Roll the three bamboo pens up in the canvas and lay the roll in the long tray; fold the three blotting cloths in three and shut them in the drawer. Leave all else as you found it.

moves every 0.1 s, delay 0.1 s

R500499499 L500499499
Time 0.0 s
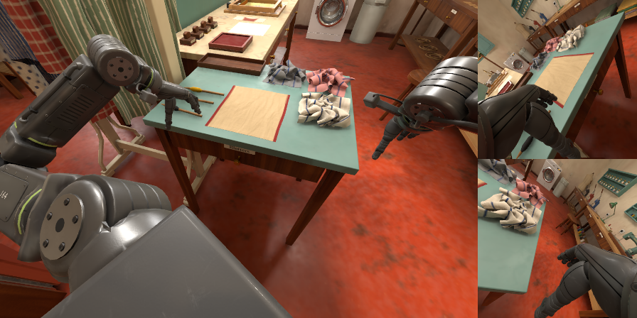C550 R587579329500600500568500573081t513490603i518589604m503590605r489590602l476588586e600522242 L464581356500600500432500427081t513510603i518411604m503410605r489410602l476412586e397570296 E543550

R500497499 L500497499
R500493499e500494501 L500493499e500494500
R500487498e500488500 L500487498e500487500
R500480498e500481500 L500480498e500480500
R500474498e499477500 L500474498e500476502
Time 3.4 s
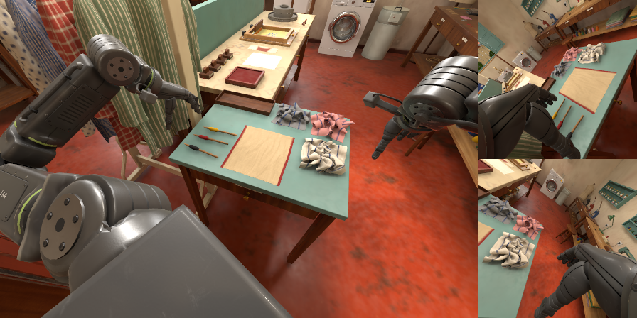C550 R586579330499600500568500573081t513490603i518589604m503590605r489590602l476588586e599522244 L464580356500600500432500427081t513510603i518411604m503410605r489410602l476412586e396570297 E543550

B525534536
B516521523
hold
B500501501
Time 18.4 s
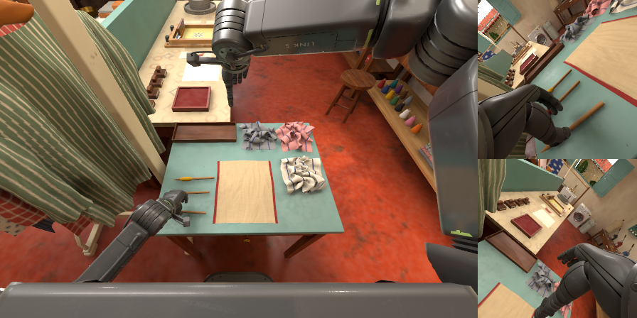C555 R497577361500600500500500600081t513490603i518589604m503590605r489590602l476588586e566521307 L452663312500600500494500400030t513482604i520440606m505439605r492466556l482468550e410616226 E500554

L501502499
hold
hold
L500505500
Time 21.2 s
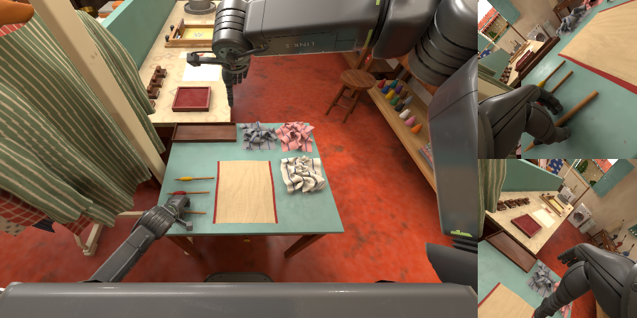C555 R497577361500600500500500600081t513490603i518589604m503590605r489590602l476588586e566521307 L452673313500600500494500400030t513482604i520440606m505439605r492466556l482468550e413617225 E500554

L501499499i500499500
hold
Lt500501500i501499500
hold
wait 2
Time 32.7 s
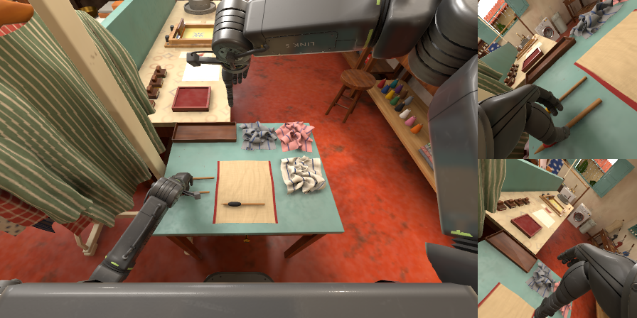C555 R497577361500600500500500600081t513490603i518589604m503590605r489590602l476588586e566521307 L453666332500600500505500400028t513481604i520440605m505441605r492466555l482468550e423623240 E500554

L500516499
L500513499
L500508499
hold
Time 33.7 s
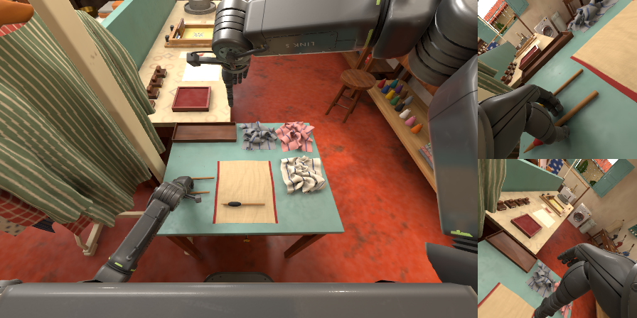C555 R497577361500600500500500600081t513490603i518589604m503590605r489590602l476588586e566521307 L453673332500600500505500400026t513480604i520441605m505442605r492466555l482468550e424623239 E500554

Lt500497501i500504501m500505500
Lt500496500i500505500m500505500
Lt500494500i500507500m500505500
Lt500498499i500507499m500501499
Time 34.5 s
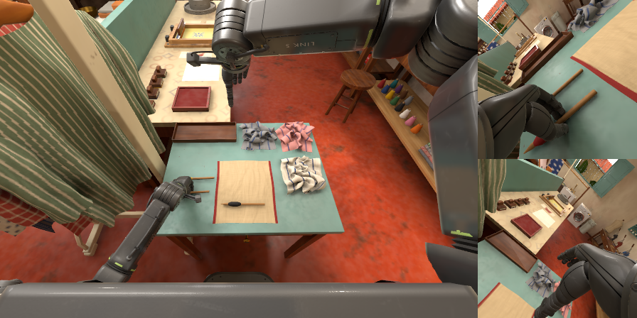C555 R497577361500600500500500600081t513490603i518589604m503590605r489590602l476588586e566521307 L453673332500600500505500400014t512476605i520450606m505450605r492466555l482468550e424623239 E500554

Lt502487496m500507497l501500498
Lr500500498l501499498
Lr500500498
hold
Lr500500498l500500498
hold
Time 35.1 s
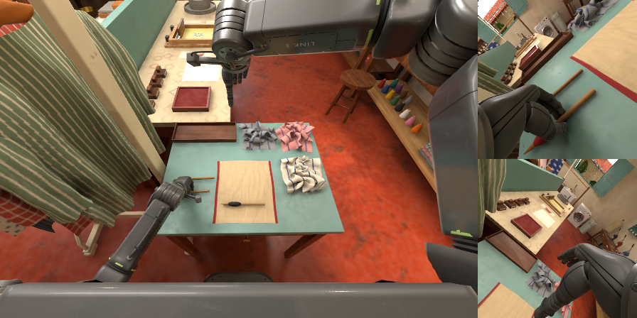C555 R497577361500600500500500600081t513490603i518589604m503590605r489590602l476588586e566521307 L453673332500600500505500400012t513474604i520449605m506450605r492466550l483467546e424623239 E500554

hold
L500493499r500499498l500500498
L501486499
L502478499
L504475498
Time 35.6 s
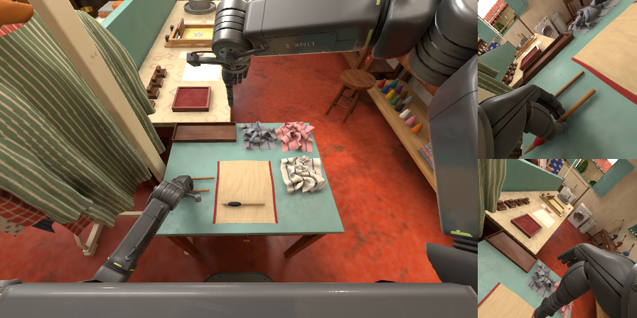C555 R497577361500600500500500600081t513490603i518589604m503590605r489590602l476588586e566521307 L453670332500600500505500400012t513474604i520449605m506450605r492465548l482467543e424623239 E500554

L506478498r500499499l500499500
L509485498
L518491498
L527493497500501500500
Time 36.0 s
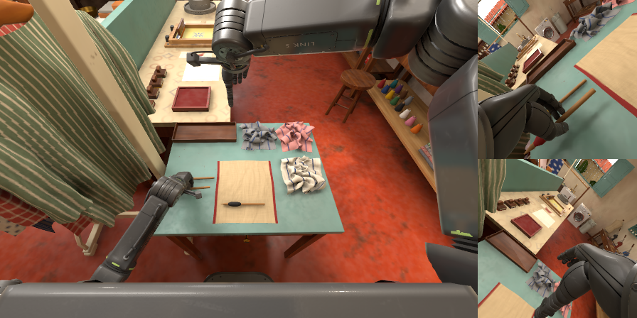C555 R497577361500600500500500600081t513490603i518589604m503590605r489590602l476588586e566521307 L455663332500600501505501400012t513474604i520449605m506450605r492464548l482466543e424623240 E500554

L539494496
L547495495500501500500
L553496494500501500500
L557497494e535506510
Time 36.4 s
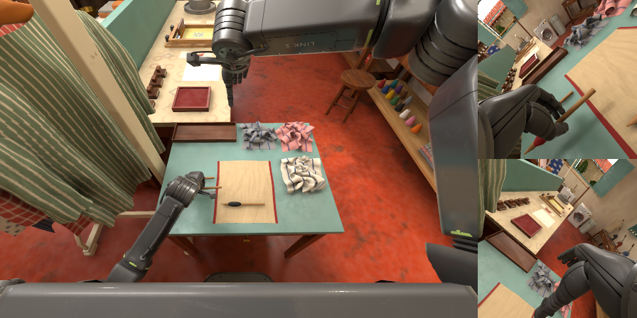C555 R497577361500600500500500600081t513490603i518589604m503590605r489590602l476588586e566521307 L468662331500600500504500400012t513474604i520449605m506450605r492464547l482466543e431625241 E500554

L559497494500502500500
L558498494
L556499494
L554500495
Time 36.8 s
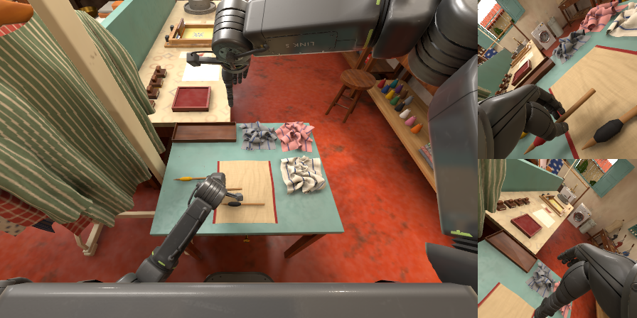C555 R497577361500600500500500600081t513490603i518589604m503590605r489590602l476588586e566521307 L488661329500600500502500400012t513474604i520449605m506450605r492464547l482466543e443627244 E500554

L555502495e536498510
L555505495e527496518
L547508495e517495522
L535510496e508495522
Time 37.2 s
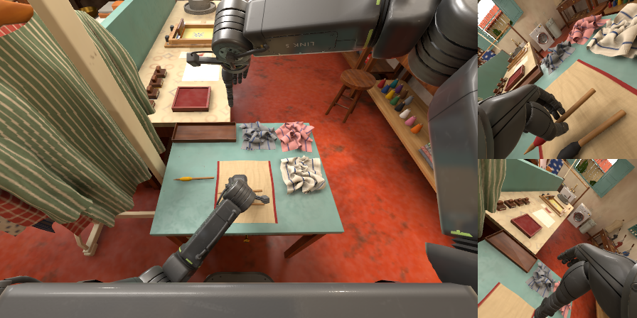C555 R497577361500600500500500600081t513490603i518589604m503590605r489590602l476588586e566521307 L505662328500600500502500400012t513474604i520449605m506450605r492464547l482466543e456627248 E500554

L520511497e501496517
L509512498e497498512
L502512499e494499509
L499512499e494499508
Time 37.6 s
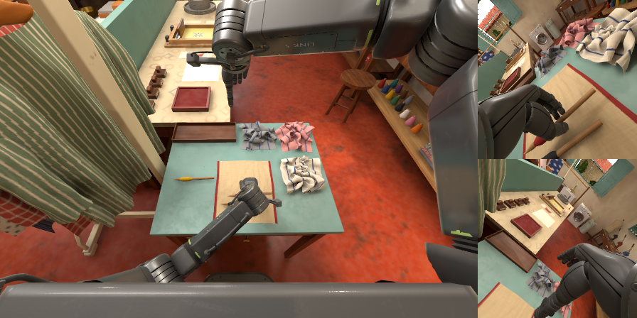C555 R497577361500600500500500600081t513490603i518589604m503590605r489590602l476588586e566521307 L514667327500600500502500400012t513474604i520449605m506450605r492464547l482466543e457625254 E500554

L499511499
L499509500
L500506499
hold
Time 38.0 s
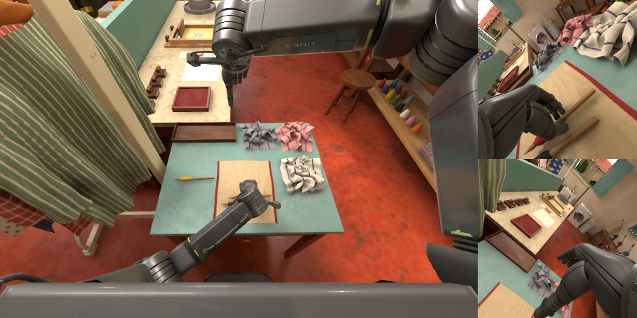C555 R497577361500600500500500600081t513490603i518589604m503590605r489590602l476588586e566521307 L514670327500600500502500400012t513474604i520449605m506450605r492464547l482466543e456625255 E500554

hold
hold
L498500499500502500500
L497500498500503500500
L495501498500504500500
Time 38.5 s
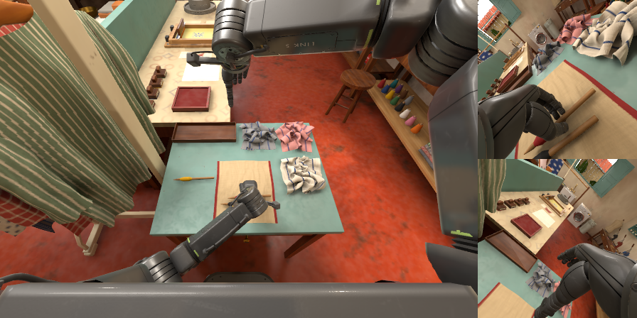C555 R497577361500600500500500600081t513490603i518589604m503590605r489590602l476588586e566521307 L514671327500600500501500400012t513474604i520449605m506450605r492464547l482466543e455625255 E500554

L496501497500504499500
L496501498500503500500
L498500499500502500500
hold
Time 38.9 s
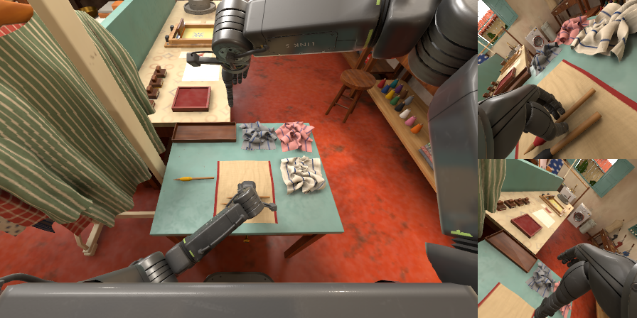C555 R497577361500600500500500600081t513490603i518589604m503590605r489590602l476588586e566521307 L513672326500600500497500400012t513474604i520449605m506450605r492464547l482466543e453625255 E500554

hold
L500499499
Lt501491498i499504499m499505498l500499500
Lt500497499i500501499m500502499l500499500
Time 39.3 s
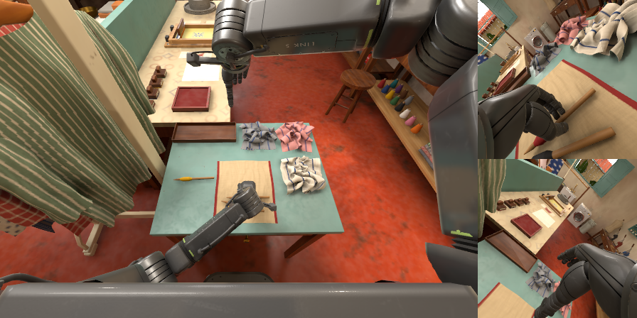C555 R497577361500600500500500600081t513490603i518589604m503590605r489590602l476588586e566521307 L513671326500600500496500400012t513474604i520449605m506450605r492464547l482466543e453625255 E500554

Lt500501500i500499500m500499500l500501500
Lt500501500i500499500l500501500
Lt500501500i500498500m500498500
Lt500502500i500497500m500497500
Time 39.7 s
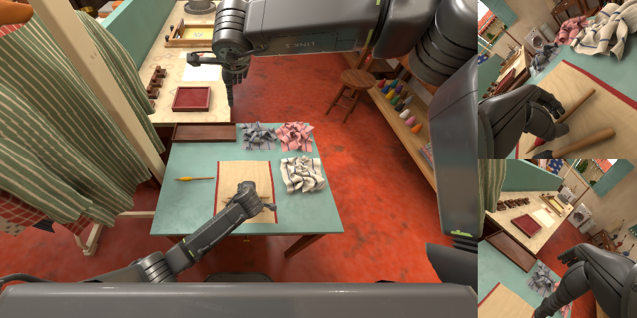C555 R497577361500600500500500600081t513490603i518589604m503590605r489590602l476588586e566521307 L513671326500600500496500400015t513476605i520448605m506448606r492464547l482466543e453625255 E500554

Lt500503500i500497500m500497500
Lt500502500i500496500m500496500r500500501l501500501
Ll501501503
Lr500502505
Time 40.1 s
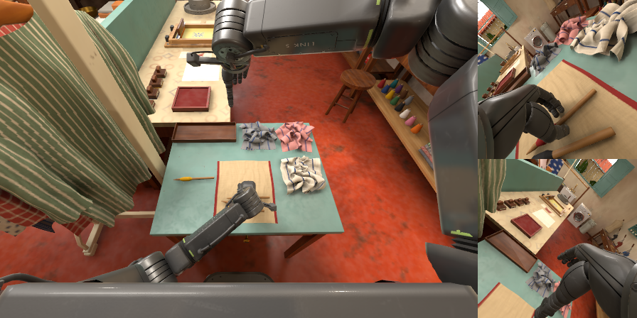C555 R497577361500600500500500600081t513490603i518589604m503590605r489590602l476588586e566521307 L513671326500600500496500400021t513478605i520445605m506445606r492464548l482466543e453625255 E500554

Lr500501503l500501505
Lm499500500r500503504
Lr500501503
hold
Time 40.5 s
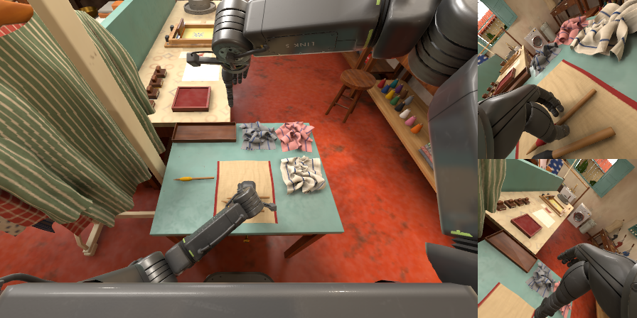C555 R497577361500600500500500600081t513490603i518589604m503590605r489590602l476588586e566521307 L513671326500600500496500400023t513478605i520443605m506443605r492466552l482467548e453625255 E500554

Ll500500501
Lr500500501
L500499499r500500501
L500494499
L499487499500499500500t500502500i500497500m500497500
L498481500500498500500t500503500m500496500
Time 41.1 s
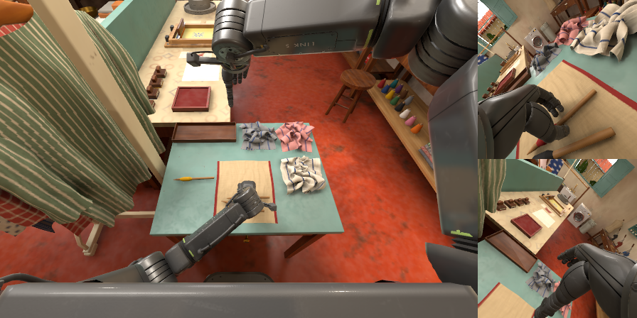C555 R497577361500600500500500600081t513490603i518589604m503590605r489590602l476588586e566521307 L513671326500600500496500400023t513479605i520443605m505443606r492467555l482467550e453625255 E500554

L496478502t500503500r500500501
L488480505500498500500
L477482509500497500500
L462485513500497500500
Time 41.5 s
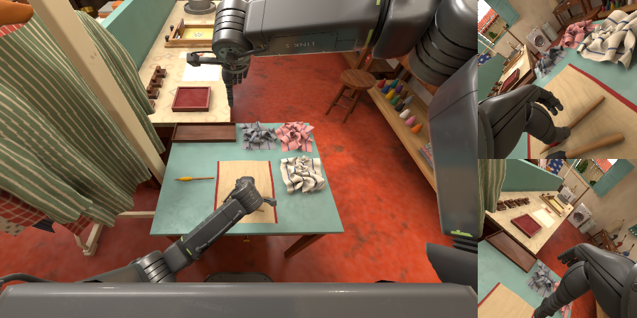C555 R497577361500600500500500600081t513490603i518589604m503590605r489590602l476588586e566521307 L511664327500600500498500400029t513481605i520440605m505440606r492467555l482467550e452625255 E500554

L452487516500497500500e468497506
L446490519
L444492520500498500500
L445496520500498500500
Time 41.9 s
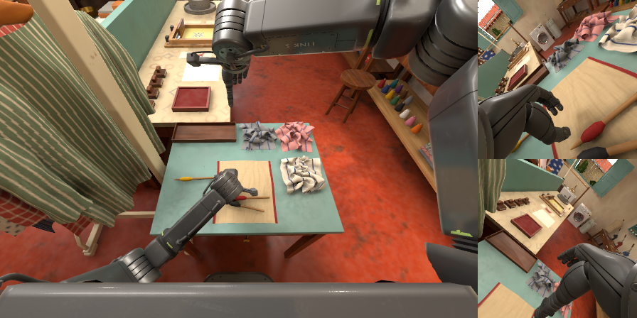C555 R497577361500600500500500600081t513490603i518589604m503590605r489590602l476588586e566521307 L495660333500600500502500400030t513482605i520440605m505439606r492467556l482467550e443625257 E500554

L447499520
L447502522501498500500
L445505523
L447507522500498500500
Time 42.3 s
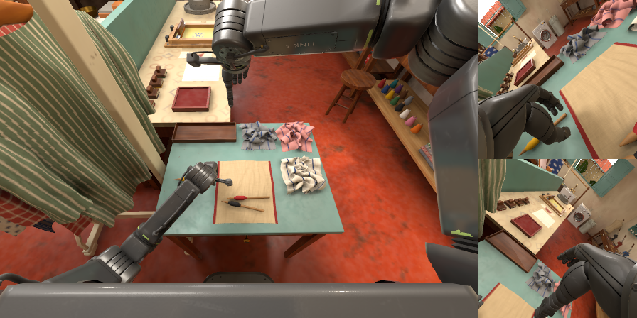C555 R497577361500600500500500600081t513490603i518589604m503590605r489590602l476588586e566521307 L476660341501600500504500400030t513482605i520440605m505439606r492467556l482467550e431622258 E500554

L452509519
L464510514500498501500
L476511509
L487512504e494497502
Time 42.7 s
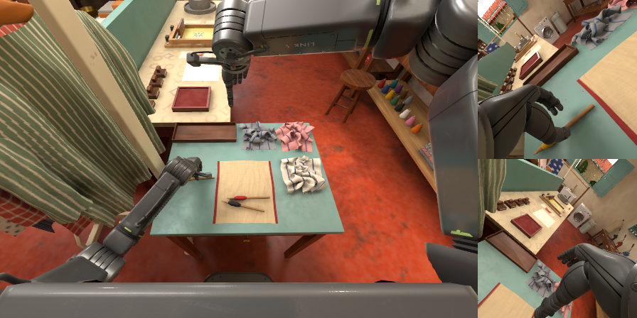C555 R497577361500600500500500600081t513490603i518589604m503590605r489590602l476588586e566521307 L461663347501600499505499400030t513482605i520440605m505439606r492467556l482467550e423619259 E500554

L494514500
L497516499
L498518499
L499517499
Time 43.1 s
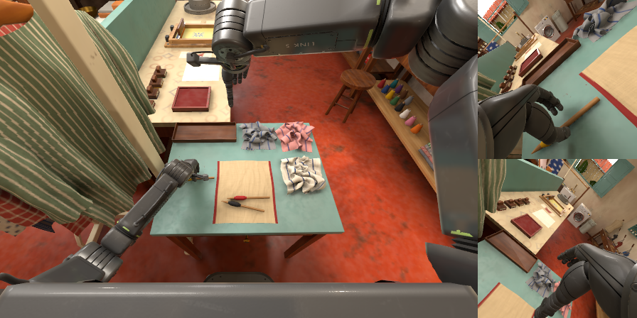C555 R497577361500600500500500600081t513490603i518589604m503590605r489590602l476588586e566521307 L457667348500600500506500400030t513482605i520440605m505439606r492467556l482467550e422619259 E500554

L500514499
L501508499
hold
hold
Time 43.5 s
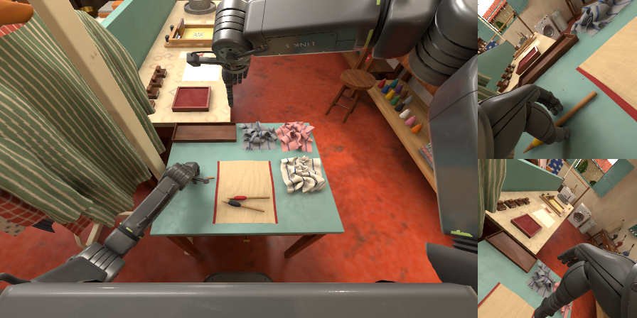C555 R497577361500600500500500600081t513490603i518589604m503590605r489590602l476588586e566521307 L457673348500600500506500400030t513482605i520440605m505439605r492467556l482467550e423619259 E500554

hold
Lt500494500i500505500m500505500
hold
Li500505500m500505500
Lt500495500i499505500m500505500
Lt500496500i500505500m500505500
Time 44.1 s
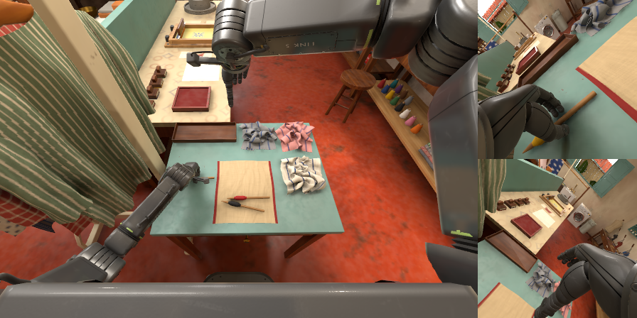C555 R497577361500600500500500600081t513490603i518589604m503590605r489590602l476588586e566521307 L457673348500600500506500400020t513477605i520445605m505444605r492467556l482467550e423619259 E500554

Lt500495500i500505500m500505500
Lt500494500i500505500m500506500
Lt500498499i500501499m500501499
Lt500493498i499503499m500502499r500499499
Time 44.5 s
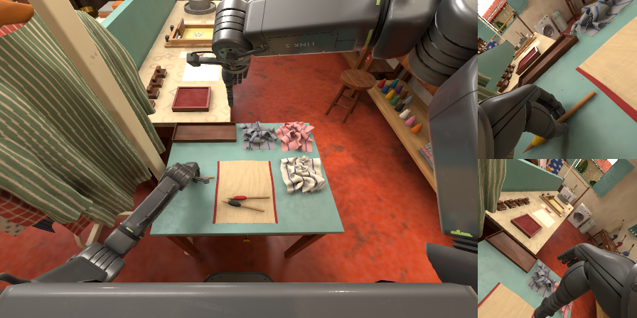C555 R497577361500600500500500600081t513490603i518589604m503590605r489590602l476588586e566521307 L457673348500600500506500400014t513475605i520449606m505449606r492467556l482467550e423619259 E500554

Lt501488496i499504498m500504497r500500498l501499498
Lt501486495i499506498m500506497r500500497
Lt501487496
Lt501487496i499506498r500500498l500500498
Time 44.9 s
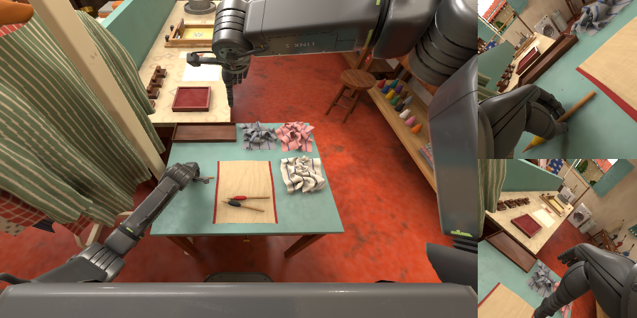C555 R497577361500600500500500600081t513490603i518589604m503590605r489590602l476588586e566521307 L457673348500600500506500400012t513474604i520449605m505449605r492466554l482467548e423619259 E500554

Lr500500498
Lr500500498l500500498
hold
Lr500500498l500500498
hold
Lr500500498l500499498
hold
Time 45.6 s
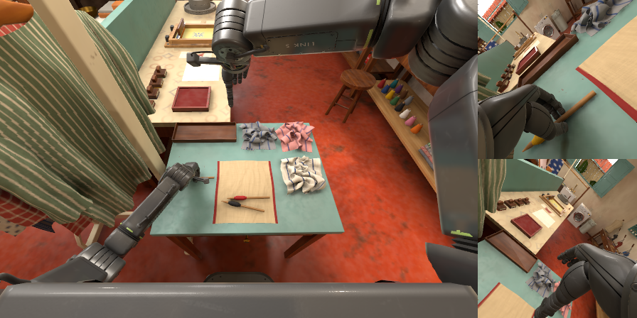C555 R497577361500600500500500600081t513490603i518589604m503590605r489590602l476588586e566521307 L457673348500600500506500400012t513474604i520450605m505449605r492467549l482466544e423619259 E500554

L501496499
L501490499r499499499l500499499
L501482499
L502476498
L505476498
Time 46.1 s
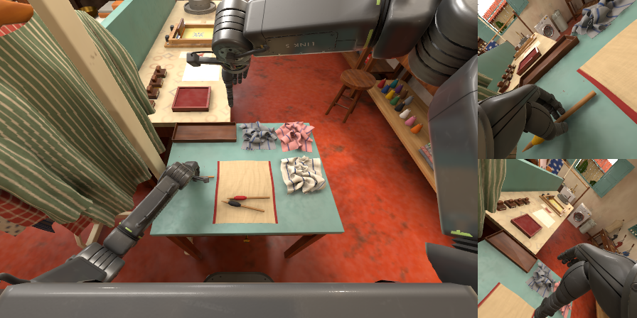C555 R497577361500600500500500600081t513490603i518589604m503590605r489590602l476588586e566521307 L457670348500600500506500400012t513474604i520450605m505449605r492466548l482465543e423619259 E500554

L508481498498501500500r500499499
L514487497496502500500
L523492494494502500500
L533494491494502500500
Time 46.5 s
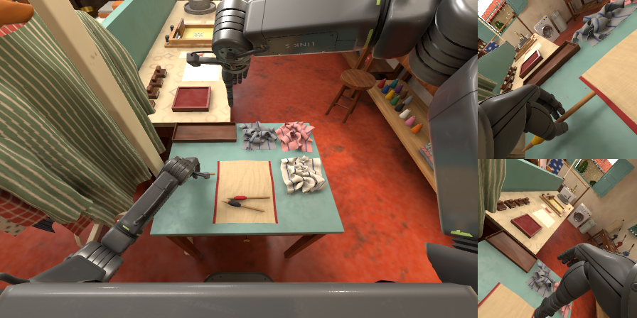C555 R497577361500600500500500600081t513490603i518589604m503590605r489590602l476588586e566521307 L459664348500600499506499400012t513474604i520450605m505449605r491465547l482465543e422619260 E500554

L543495487493503500500
L550495485493503500500
L555496484493503500500
L557497484493502500500e533502513
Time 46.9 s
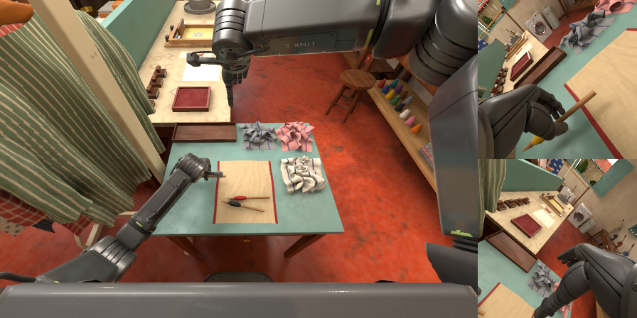C555 R497577361500600500500500600081t513490603i518589604m503590605r489590602l476588586e566521307 L473662344500599490502490401012t513474604i520450605m505449605r492465547l482465543e430620263 E500554

L559497484493503499500e518491528
L558498485493503499500e500474551
L553503485491502500500e497465560
L543509488490501500500e507467552
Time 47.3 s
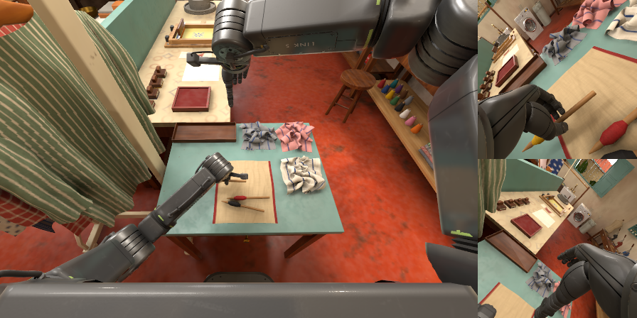C555 R497577361500600500500500600081t513490603i518589604m503590605r489590602l476588586e566521307 L493661339500598482499482402012t513474604i520450605m505449605r492465547l482465543e437618272 E500554

L534513490489500500500e517477535
L524515493491500499500e518485521
L513515496e512492512
L504514498e505495507
